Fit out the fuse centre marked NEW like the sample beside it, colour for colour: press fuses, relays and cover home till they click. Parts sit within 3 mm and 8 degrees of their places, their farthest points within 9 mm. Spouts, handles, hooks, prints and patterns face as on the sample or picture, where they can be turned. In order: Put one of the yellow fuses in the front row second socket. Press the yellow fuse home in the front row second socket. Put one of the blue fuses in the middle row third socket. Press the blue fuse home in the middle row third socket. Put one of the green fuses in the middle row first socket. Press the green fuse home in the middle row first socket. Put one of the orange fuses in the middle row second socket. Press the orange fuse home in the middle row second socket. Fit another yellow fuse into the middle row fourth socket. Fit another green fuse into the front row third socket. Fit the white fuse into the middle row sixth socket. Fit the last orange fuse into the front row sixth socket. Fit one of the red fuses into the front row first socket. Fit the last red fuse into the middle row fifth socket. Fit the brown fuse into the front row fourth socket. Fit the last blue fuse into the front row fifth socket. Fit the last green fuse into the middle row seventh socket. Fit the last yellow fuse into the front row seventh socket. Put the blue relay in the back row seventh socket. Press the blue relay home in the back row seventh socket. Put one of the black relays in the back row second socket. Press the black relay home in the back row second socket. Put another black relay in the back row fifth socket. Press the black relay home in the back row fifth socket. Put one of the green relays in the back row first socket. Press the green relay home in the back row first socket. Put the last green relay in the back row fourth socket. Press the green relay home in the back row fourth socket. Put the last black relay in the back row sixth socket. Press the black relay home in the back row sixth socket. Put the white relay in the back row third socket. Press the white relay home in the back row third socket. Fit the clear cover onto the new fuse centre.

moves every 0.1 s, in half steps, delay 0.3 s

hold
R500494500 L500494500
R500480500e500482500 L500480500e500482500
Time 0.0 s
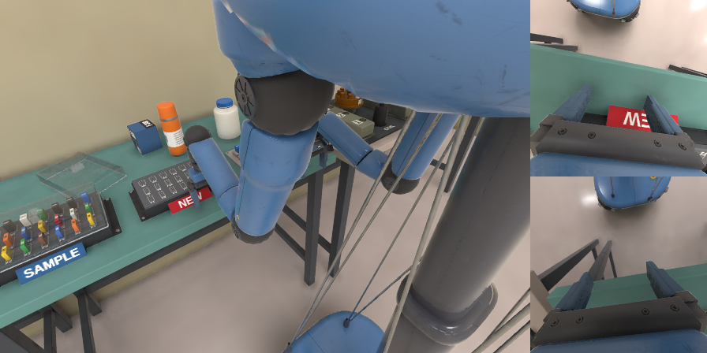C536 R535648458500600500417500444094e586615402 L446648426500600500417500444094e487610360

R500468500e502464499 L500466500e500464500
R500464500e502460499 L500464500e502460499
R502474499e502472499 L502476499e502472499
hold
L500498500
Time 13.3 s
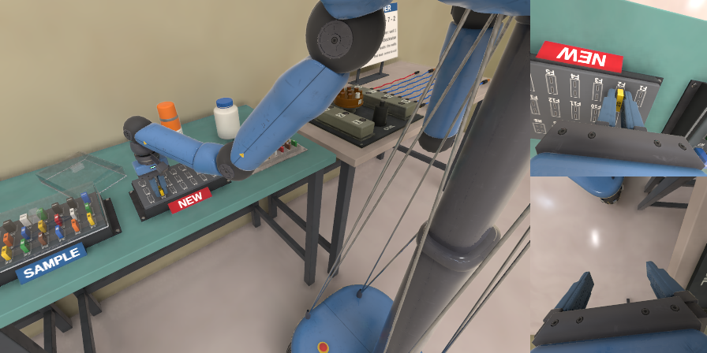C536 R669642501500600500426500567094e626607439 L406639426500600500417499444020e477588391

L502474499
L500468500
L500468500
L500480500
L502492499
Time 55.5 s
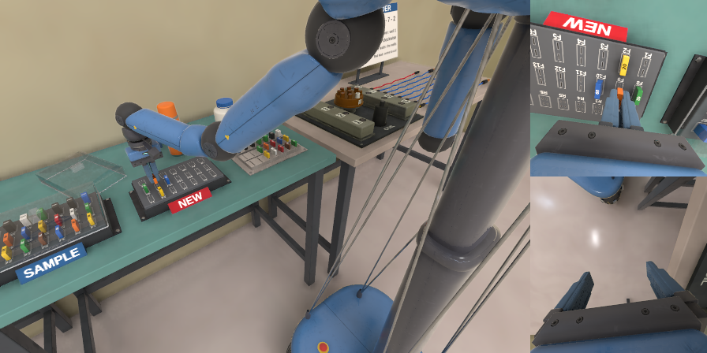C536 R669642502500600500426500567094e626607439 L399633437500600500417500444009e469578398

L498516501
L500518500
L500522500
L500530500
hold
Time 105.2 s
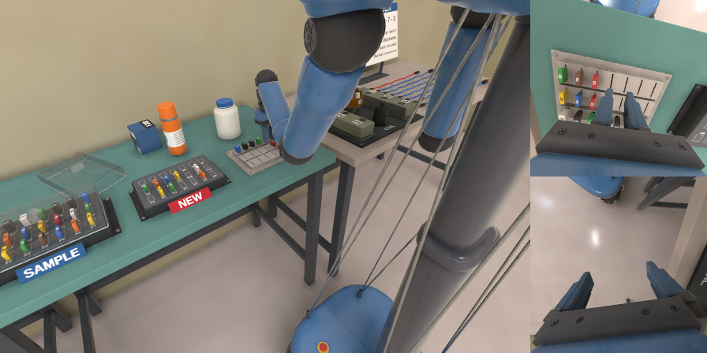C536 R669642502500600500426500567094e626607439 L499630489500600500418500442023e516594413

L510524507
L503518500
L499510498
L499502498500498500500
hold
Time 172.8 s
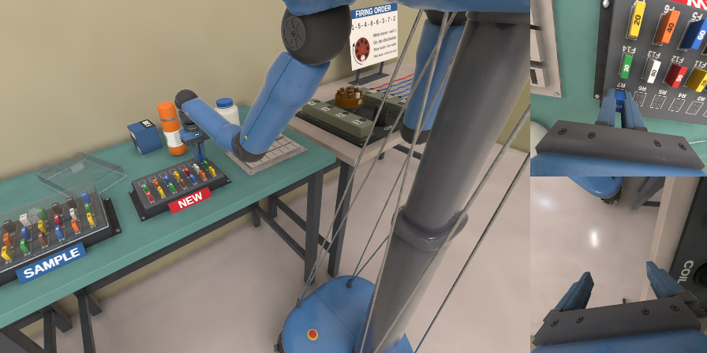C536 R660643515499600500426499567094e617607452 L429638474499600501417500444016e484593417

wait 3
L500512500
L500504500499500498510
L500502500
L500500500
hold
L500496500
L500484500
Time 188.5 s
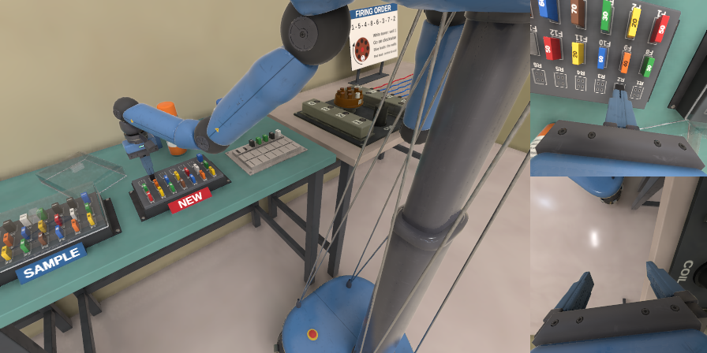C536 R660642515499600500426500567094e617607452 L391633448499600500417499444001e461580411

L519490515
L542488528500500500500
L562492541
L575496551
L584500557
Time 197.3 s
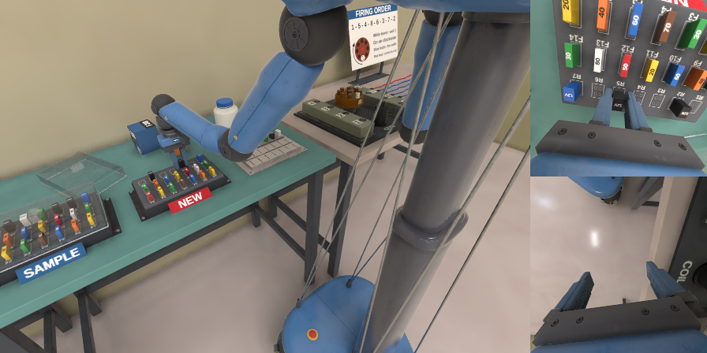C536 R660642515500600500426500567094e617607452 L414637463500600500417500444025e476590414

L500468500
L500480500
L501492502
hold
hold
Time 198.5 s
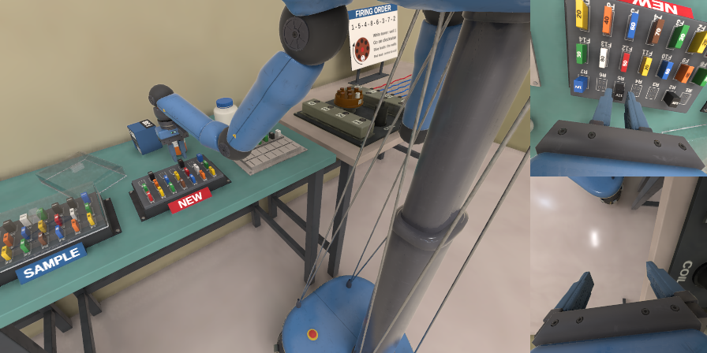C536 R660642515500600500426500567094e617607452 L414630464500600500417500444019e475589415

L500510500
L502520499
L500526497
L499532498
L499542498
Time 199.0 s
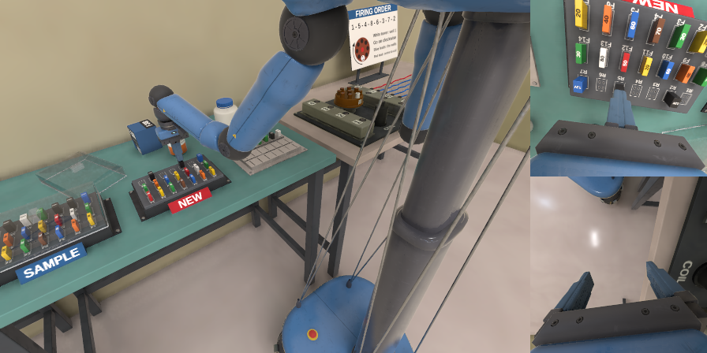C536 R660642515500600500426500567094e617607452 L414631464500600500417500444000e475589415

L499548498
hold
hold
L499518498
L500498500499500498525
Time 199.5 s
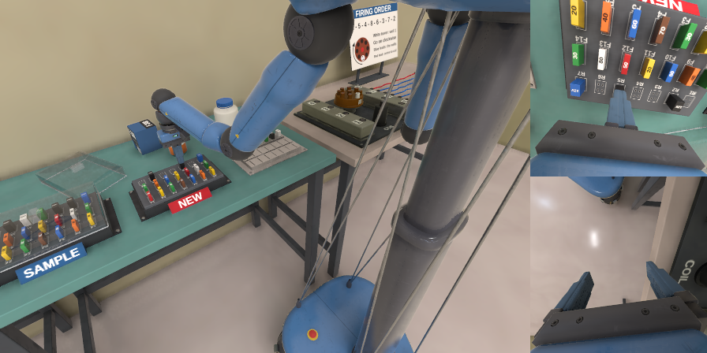C536 R661643515499600500426499567094e617607452 L414633464498600501417499444000e475589415

L505488504
L515482509
L534484522
L553488533
L567494544
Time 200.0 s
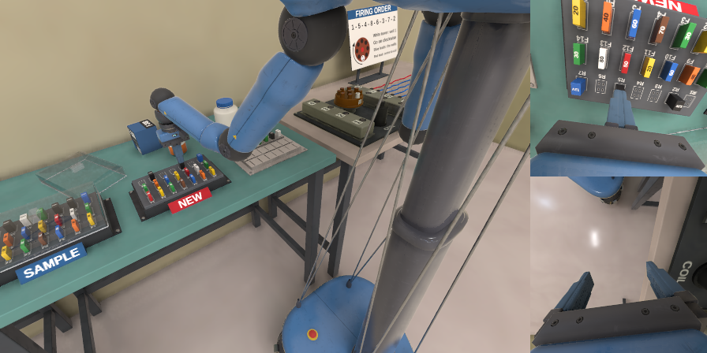C536 R659642515500600500426500567094e617607452 L414632464500600500417500444000e476590415

L576500553
L580502557499502498500
L580502557
L581500556
L583498555
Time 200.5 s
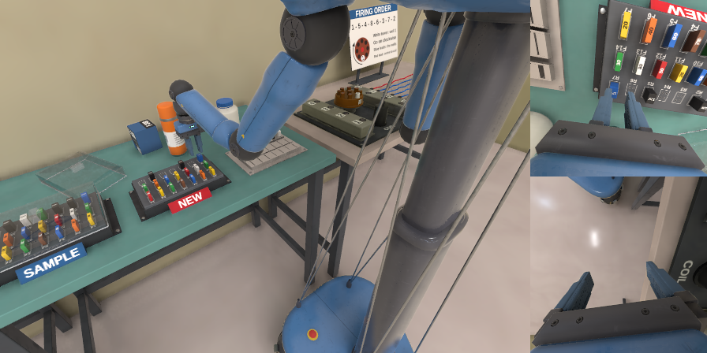C536 R660642515499600500426500567094e617607452 L430630474499600500417500444025e483592418

L584498557
L582500558502502499500
L580500557
L580500557
L582500558
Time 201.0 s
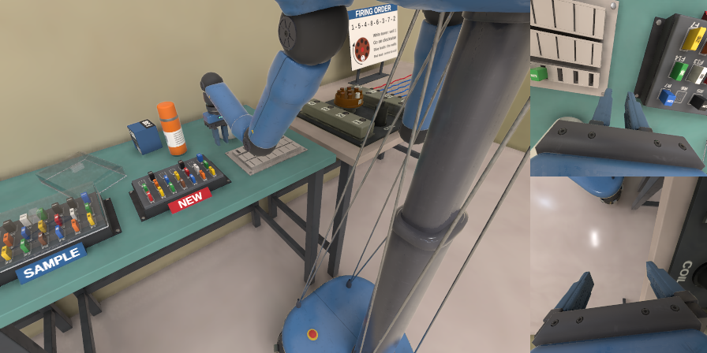C536 R660642515500600500426500567094e617607452 L455630492500600500417500445025e494592426

L580500555500502500500
L569500548
L556500540
L538508526
L521516514
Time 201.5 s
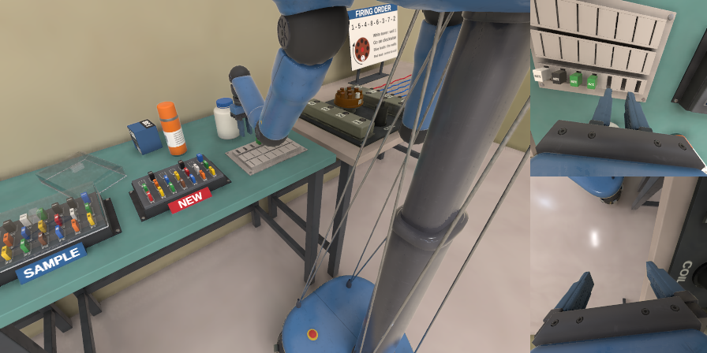C536 R660642515500600500426500567094e617607452 L475630506500600500416500446025e501589433

L509518505
L503516500
L499510498
hold
hold
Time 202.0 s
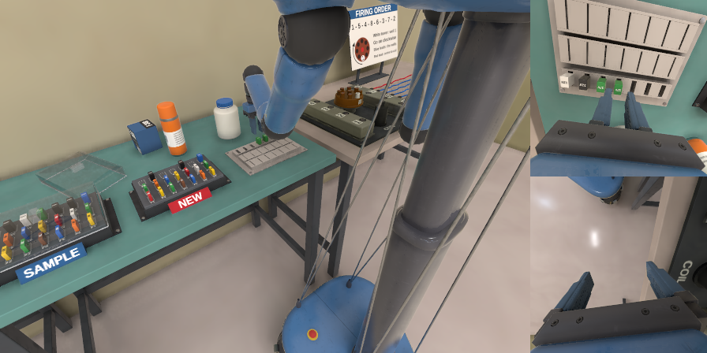C536 R660642515500600500426500567094e617607452 L485633513500600500416500446025e505587437

hold
L500514500500496500500
L500528500500494500500
L500538500500496500500
L502542499
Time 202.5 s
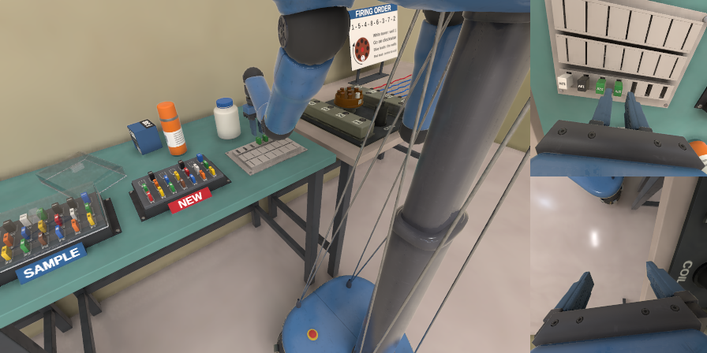C536 R660642515500600500426500567094e617607452 L485635513500600500416500446025e505587436

L502532499
L500518500
hold
hold
L500498500500498500475
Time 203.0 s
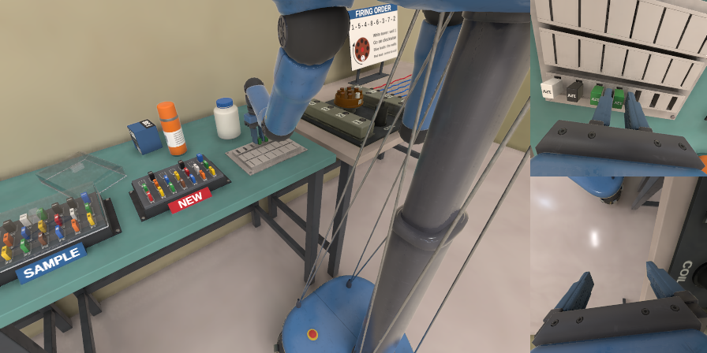C536 R660642515500600500426500567094e617607452 L485644513500600500417500444025e505588436

hold
L500500500
hold
hold
hold
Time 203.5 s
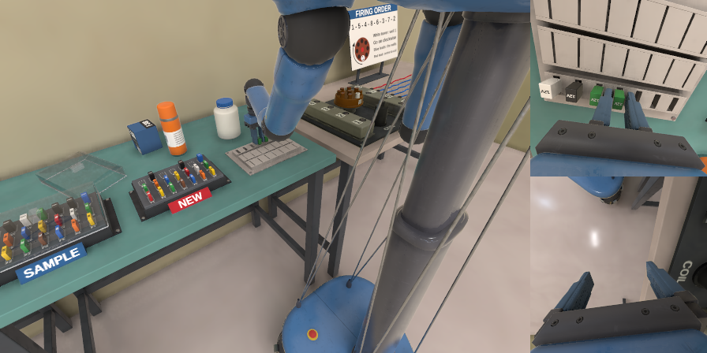C536 R660642515500600500426500567094e617607452 L485645513500600500418500443025e505588436

L499498498
L500490500
L499480498
L499462498
L494446495
L479440486
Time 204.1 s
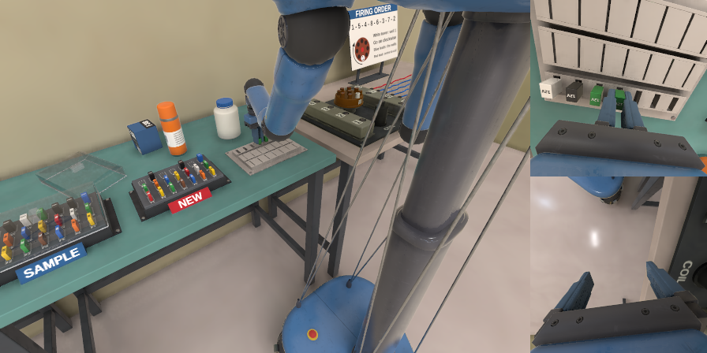C536 R660642515500600500426500567094e617607452 L485644513500600500418500443015e505588436

L462444474
L443458458
L426476446
L416490441500502500500
L411498440
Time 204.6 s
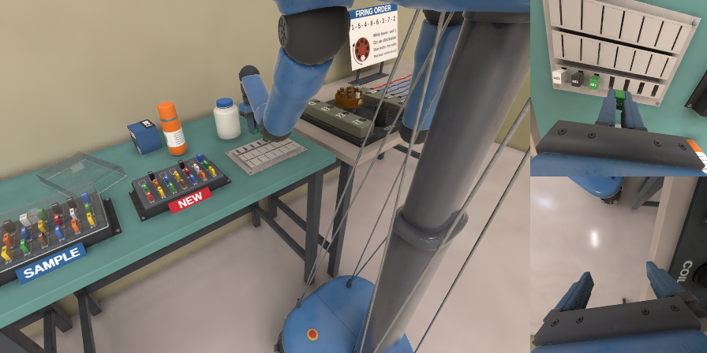C536 R660642515499600500426500567094e617607452 L480630510500600500418500443015e503588435

L412500439
L412500439
L412500439
L412500439
L414500440
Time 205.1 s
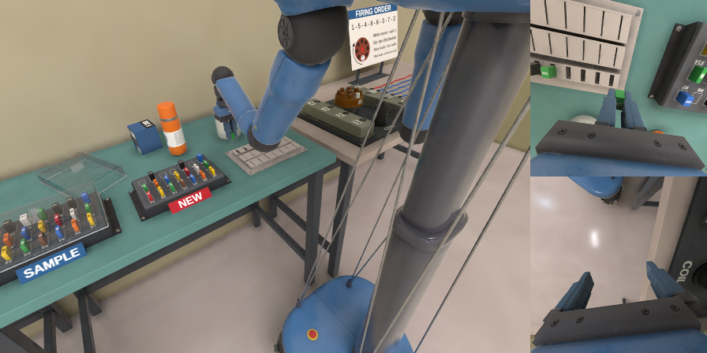C536 R660642515500600500426500567094e617607452 L455627492500600500417500444015e492592425

L411500440
L411500440
L412498439
L414498437
L412498439
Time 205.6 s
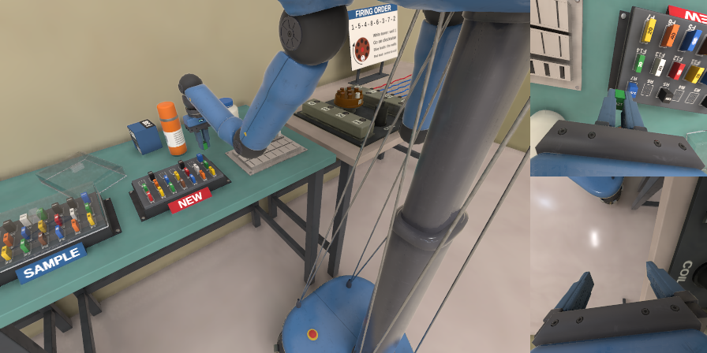C536 R660642515499600500426500567094e617607452 L430627475500600500417500444015e481591418

L412498442
L414500440
R500500500 L412500439
L414498440
L425500449
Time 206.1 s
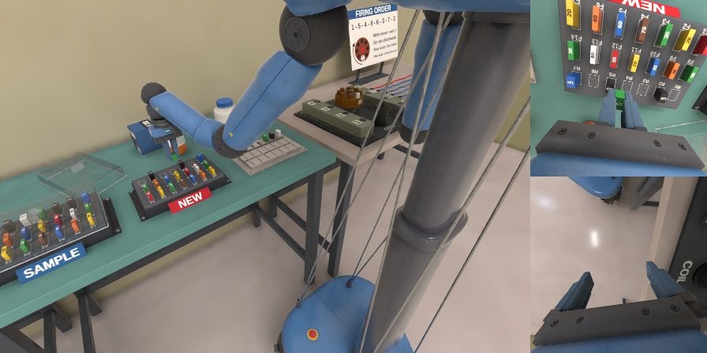C536 R660642515499600500426500567094e617607452 L405627458500600500417500444015e468585413

L441504460
L462514474
L482524486
L494526495
L500520500
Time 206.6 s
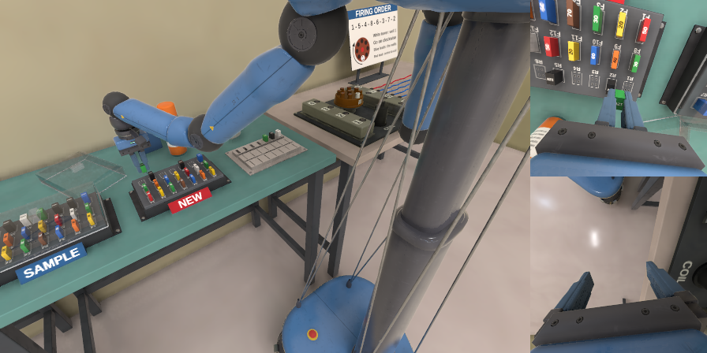C536 R660642515500600500426500567094e617607452 L386628445500600500417501444015e457577410

hold
L500502500
L500500500
hold
hold
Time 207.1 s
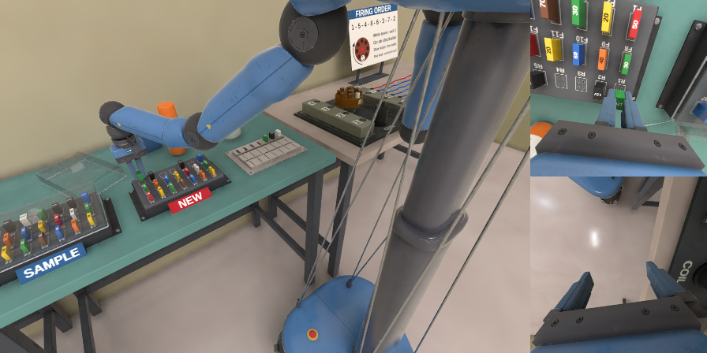C536 R660642515500600500426500567094e617607452 L384633443500600500417500444015e456576409

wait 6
L498504501500502500500
L496512501
L497516500
L500518500
L500518500
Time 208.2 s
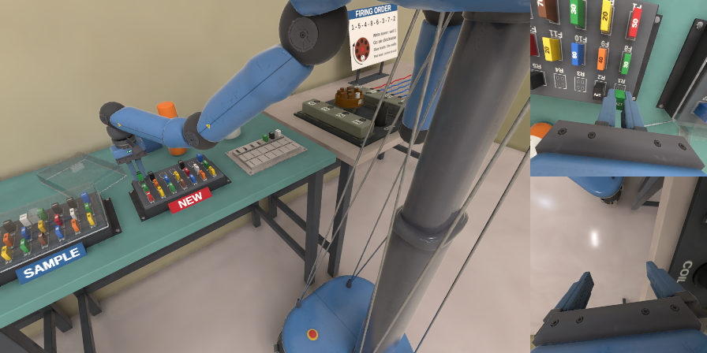C536 R660642515500600500426500567094e617607452 L383634443500600500417500444015e456576409

L500522500
L498522501
L498520501
hold
hold
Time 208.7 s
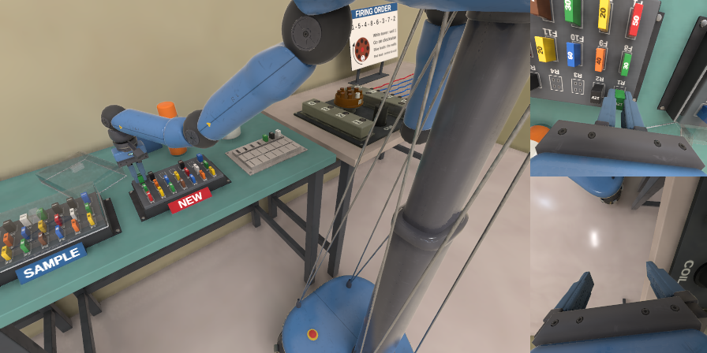C536 R660643515499600500426499567094e617607452 L383636443499600500417499444015e455575409

L498508501
L498502501500500500510
hold
hold
hold
L500496500
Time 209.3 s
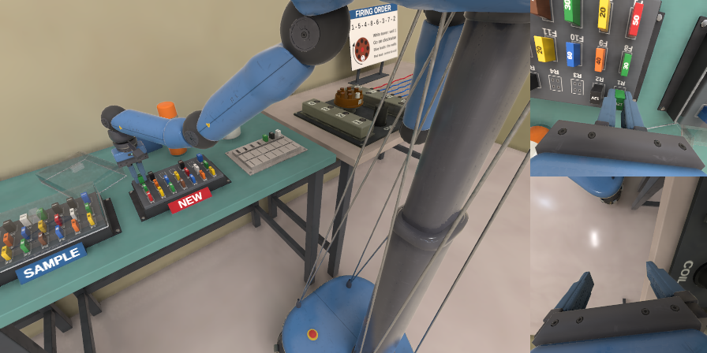C536 R660643515499600500426500567094e617607452 L383637443500600500417500444015e455575409

L502486499
L502476499
L500470500
L500470500
L500480500
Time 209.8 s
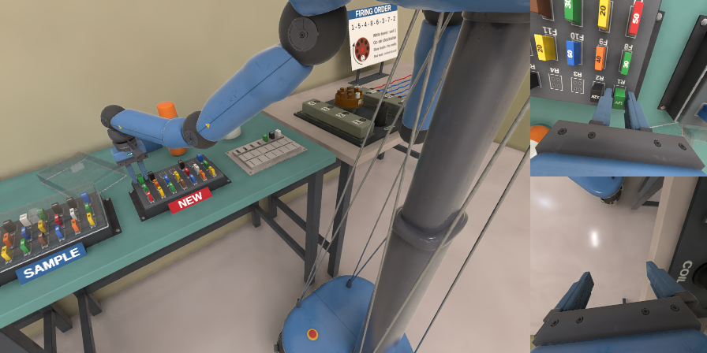C536 R660642515500600500426500567094e617607452 L383636443500600500417500444025e456576409

L500490500
hold
hold
L500500500500500500475
hold
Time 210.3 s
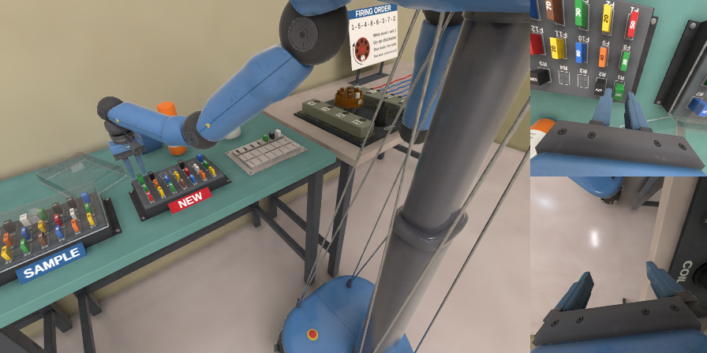C536 R660642515500600500426500567094e617607452 L383630443500600500417500444025e456575409

hold
hold
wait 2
L502502499
L502512499
L500522500
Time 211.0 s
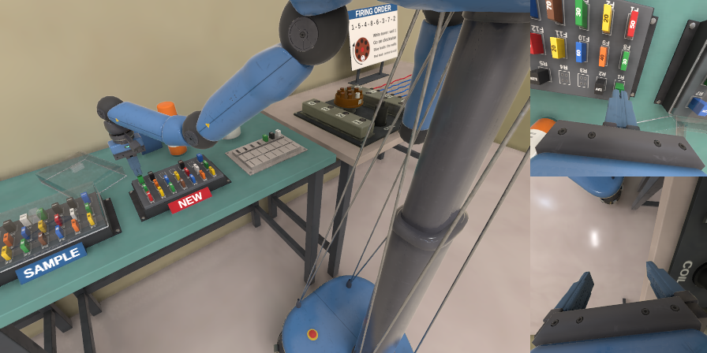C536 R660642515500600500426500567094e617607452 L383630443500600500417500444000e456575409

L500526500
L500532500
L498542501
L497548500
L497548500
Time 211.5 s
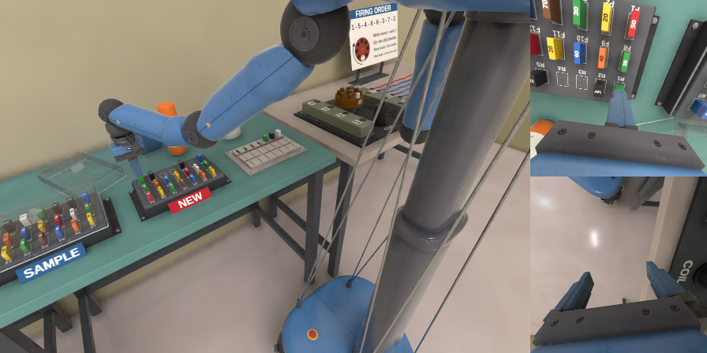C536 R660643515499600500426499567094e617607452 L383631443499600500417499444000e455575409

hold
hold
hold
L498518501
L501498502500500497525
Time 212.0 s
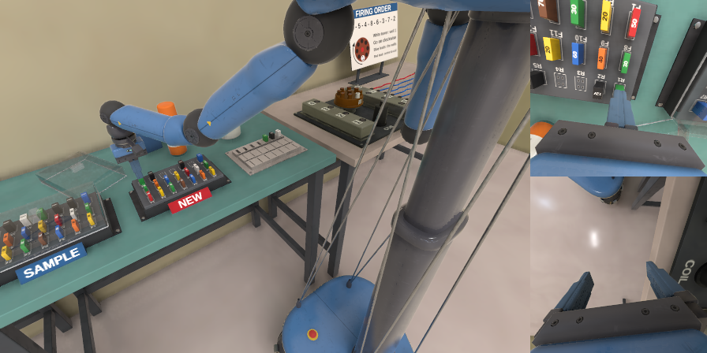C536 R661643515499600500426499567094e617607452 L383633443499600500417499444000e455574410

L508488507
L518482514
L542482525
L565488538
L579496550
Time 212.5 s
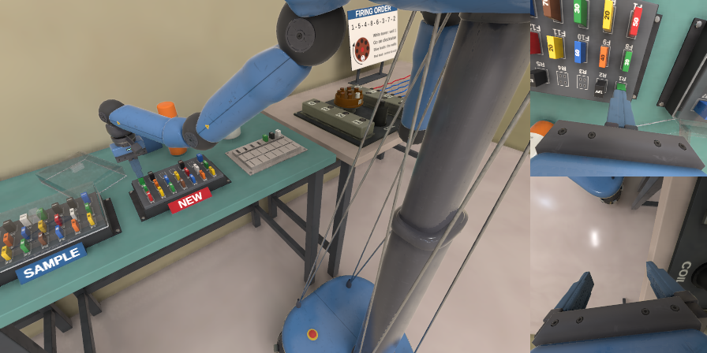C536 R659642515500600500426500567094e617607453 L384632444501600500417500444000e456576410

L584500559
L585502561
L585502561
L589502560
L591500559
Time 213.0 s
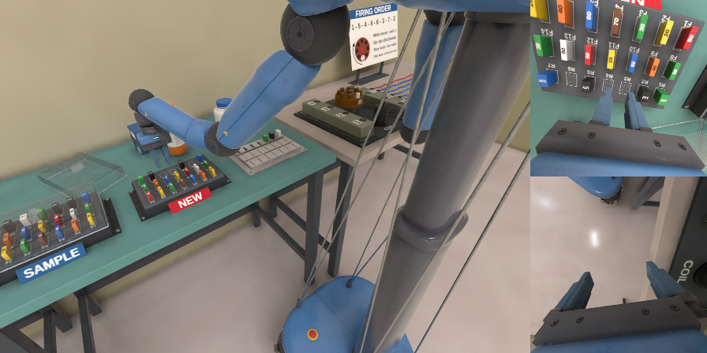C536 R660642515500600500426500567094e617607452 L404630457500600500417500444025e468585413

L591498559
L588498561500502500500
L588502561
L588502561
L586500560
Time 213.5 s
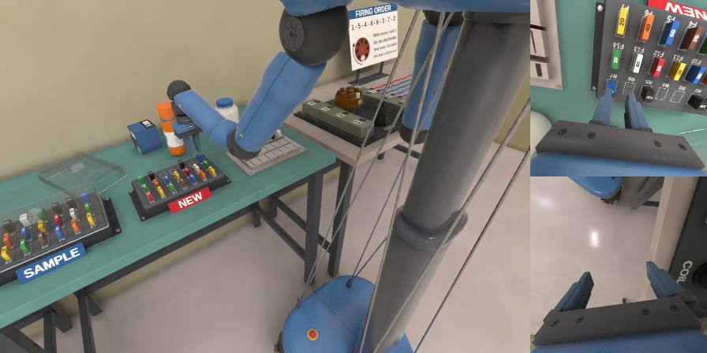C536 R660642515500600500426500567094e617607452 L428630474500600500417500444025e481591418

L588500558
L589500560
L588500561
L588500561
L588498561
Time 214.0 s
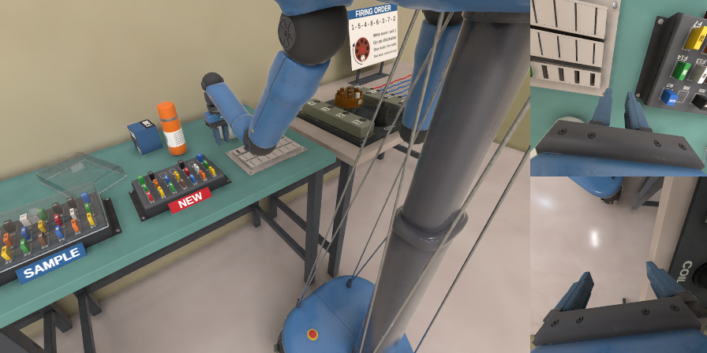C536 R660642515500600500426500567094e617607452 L456630493499600500417499445025e494592425

L589498560
L588500558
L579500553
L565500546502502499500
L546506533
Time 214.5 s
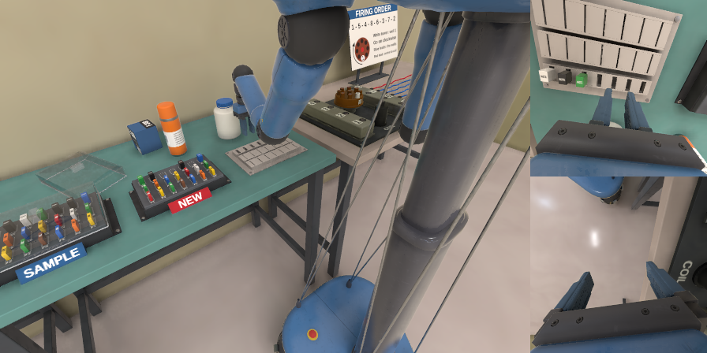C536 R660642515500600500426500567094e617607452 L478630508499600500417499445025e501589433

L527514519
L513518507
L504518502
L499512498
hold
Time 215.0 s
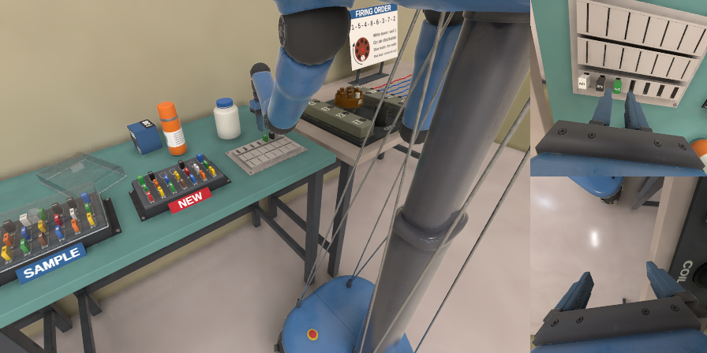C536 R660643515500600500426500567094e617607452 L492632518500600500416500445025e507585440

hold
hold
L500512500500496500500
L500528500500494500500
L502538499
L502542499500498500500
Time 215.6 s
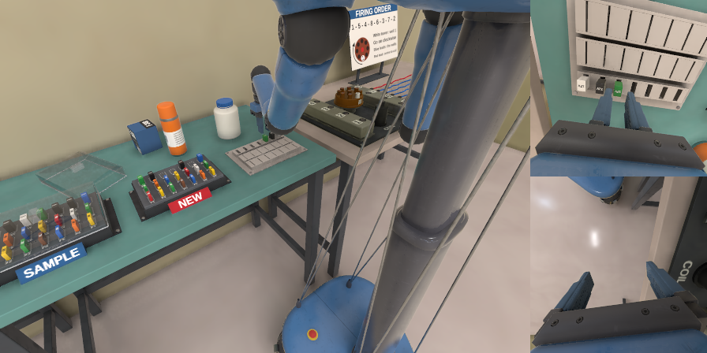C536 R660642515500600500426500567094e617607452 L492634518500600500416500445025e507585440

L500532500
L500518500
hold
hold
L500500500500500500475
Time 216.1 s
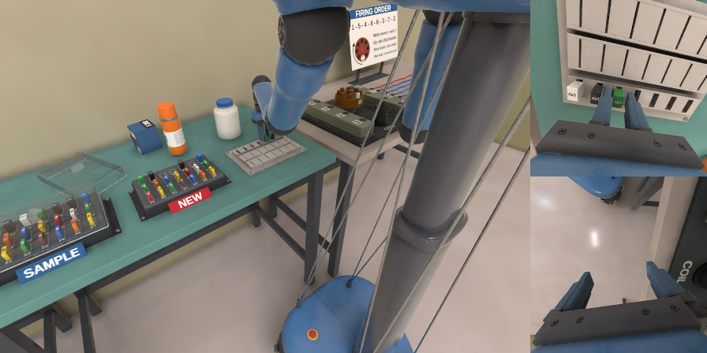C536 R660642515500600500426500567094e617607452 L492644518500600500418500443025e507585439

hold
hold
L500498500
hold
hold
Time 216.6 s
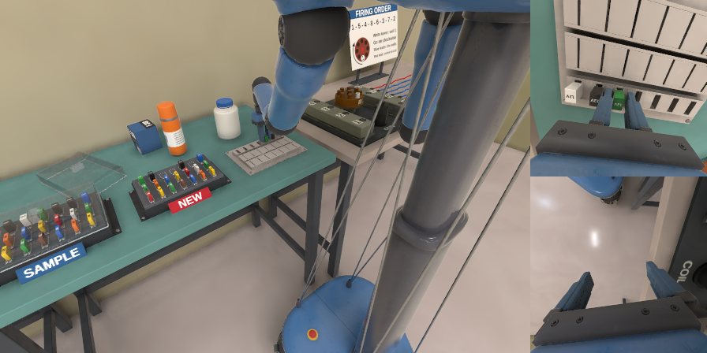C536 R660642515500600500426500567094e617607452 L492645518500600500418500443025e507585439

hold
L500492500
L499480498
L499464498
L495450496
L483442488
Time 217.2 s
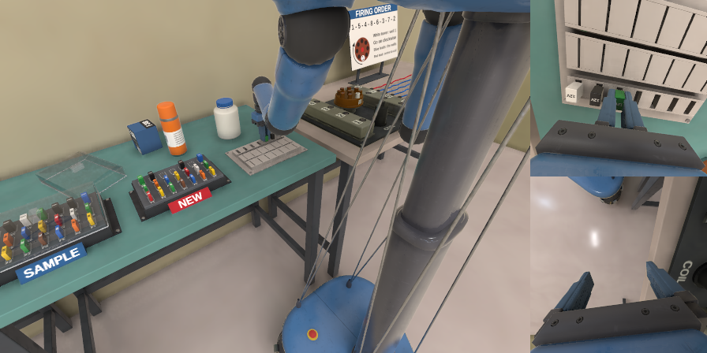C536 R660642515500600500426500567094e617607452 L492644518500600500418500443015e507585439

L467444477
L449458463
L431472452
L420486445
L416496443
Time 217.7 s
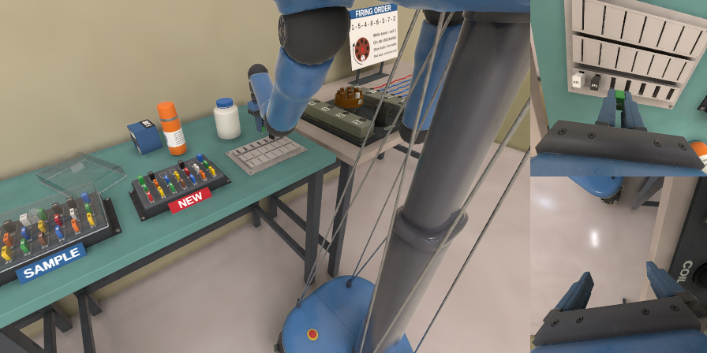C536 R660643515499600500426500567094e617607452 L488631515500600500418500443015e506586438

L416500441
L416500441
L415500442500502500500
L415500442
L415498442
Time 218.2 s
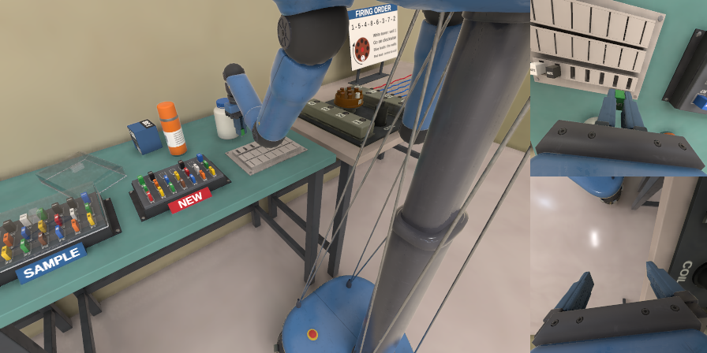C536 R660642515500600500426500567094e617607452 L464627499500600500418500443015e495591428

L416500441
L416500441
L415500442
L415498442
L416498443
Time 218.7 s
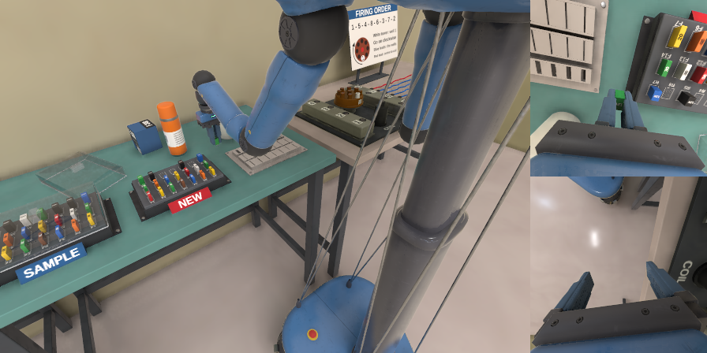C536 R660642515499600500426500567094e617607452 L443627484501600501417501444015e488592422

L418500442
L419500444
L431500452500502503500
L448504462
L467516477
